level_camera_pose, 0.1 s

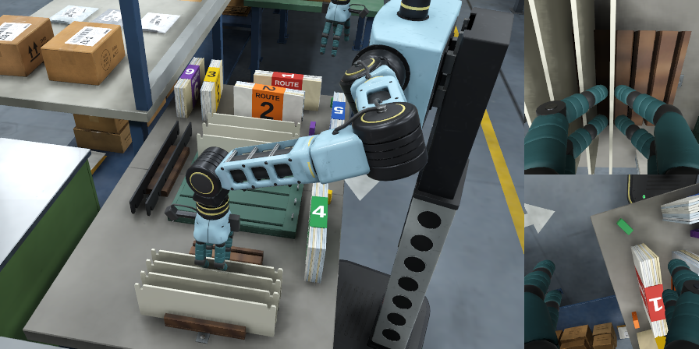R 247 629 1464, 0 100 0, -42 0 -91, 112, tips 19 -66 131, 19 66 131, -19 66 131, -19 -66 131. L -75 735 647, 0 100 -1, 17 1 99, 6, tips 19 10 132, 19 -12 131, -19 -12 131, -19 11 131. Base. Camera 811, 2 62 78, 100 -2 0
R562657616500600500458500409112t500500500i500500500m500500500r500500500 L481684412500600499517501599006t500500500i500500500m500500500r500500500 B500500500

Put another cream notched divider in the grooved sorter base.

L481685412500600500517500599000t500494500i500505500m500505500r500495500
